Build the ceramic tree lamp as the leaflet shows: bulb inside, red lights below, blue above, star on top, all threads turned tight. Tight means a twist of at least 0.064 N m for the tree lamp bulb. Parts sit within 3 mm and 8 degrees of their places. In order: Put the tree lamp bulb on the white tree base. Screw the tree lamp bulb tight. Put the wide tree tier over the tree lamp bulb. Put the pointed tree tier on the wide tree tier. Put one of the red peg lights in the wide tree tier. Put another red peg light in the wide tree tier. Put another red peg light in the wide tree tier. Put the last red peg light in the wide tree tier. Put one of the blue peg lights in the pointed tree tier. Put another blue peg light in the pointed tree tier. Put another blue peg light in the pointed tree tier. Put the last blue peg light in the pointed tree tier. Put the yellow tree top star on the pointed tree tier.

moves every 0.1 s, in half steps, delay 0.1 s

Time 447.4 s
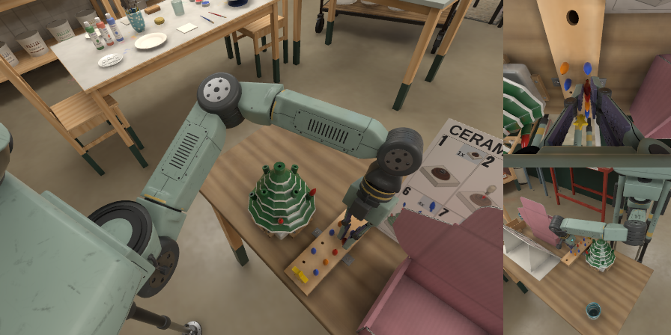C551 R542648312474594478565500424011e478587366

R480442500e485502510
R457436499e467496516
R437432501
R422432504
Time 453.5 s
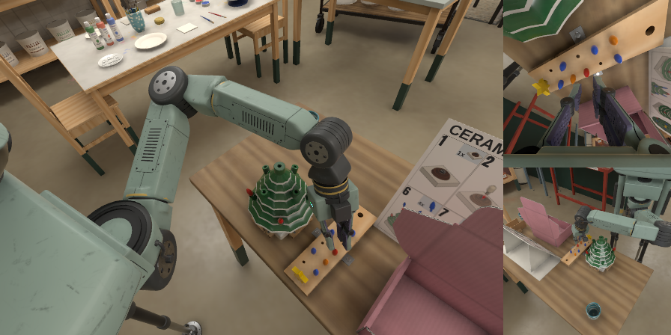C551 R534642306513594468597496525020e450585376

R500518503499492506500
hold
hold
hold
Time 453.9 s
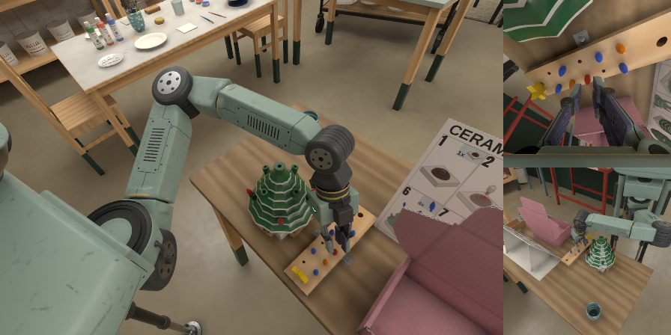C551 R534646307511594467595500531020e452586376

R500512500
R499522498
R499526498
R502522499
R500518500
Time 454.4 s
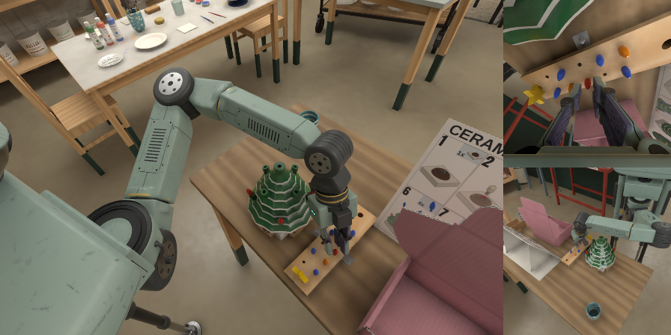C551 R534649306511594467595500531020e452587376

R500512500
hold
hold
R500500500500500500489
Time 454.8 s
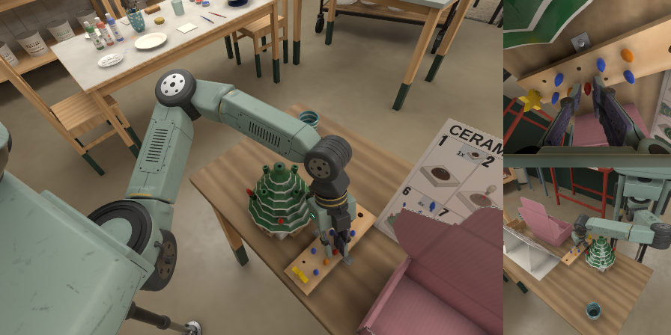C551 R534652306511594467595500531020e453588376

hold
hold
hold
hold
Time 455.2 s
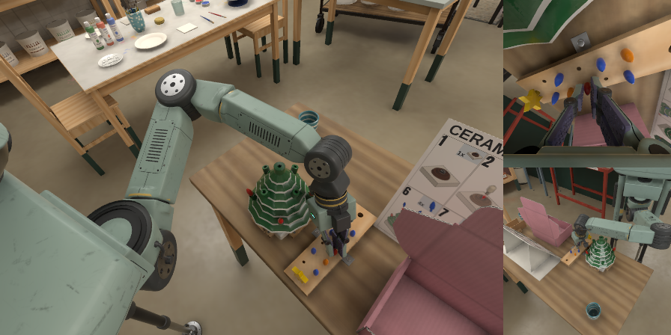C551 R534652306511594467595500531012e453588376

hold
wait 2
R500496500
R500488500
R500474500
